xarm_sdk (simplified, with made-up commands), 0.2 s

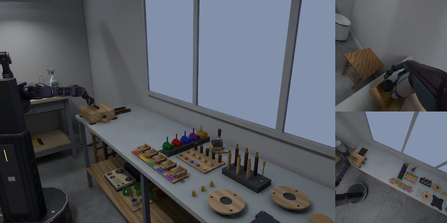R 647 -354 70, 0 0 -100, 82 -57 0, 8, tips -3 24 104, 28 53 105, 6 37 59, -8 35 52, -18 34 47. Base. Camera -1639 -1030 732, 95 -3 -31, -4 -100 -2
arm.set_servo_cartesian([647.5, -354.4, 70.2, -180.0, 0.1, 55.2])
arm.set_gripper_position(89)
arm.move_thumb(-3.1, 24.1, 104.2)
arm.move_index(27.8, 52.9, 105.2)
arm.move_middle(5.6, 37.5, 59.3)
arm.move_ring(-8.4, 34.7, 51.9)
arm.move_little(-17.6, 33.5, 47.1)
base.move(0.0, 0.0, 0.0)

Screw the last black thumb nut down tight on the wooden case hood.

arm.set_servo_cartesian([647.4, -354.5, 70.1, -180.0, 0.1, 55.2])
arm.set_gripper_position(0)
arm.move_thumb(7.3, 38.6, 102.7)
arm.move_index(19.9, 38.8, 101.1)
arm.move_ring(-8.4, 34.7, 51.4)
arm.move_little(-17.6, 33.6, 46.8)
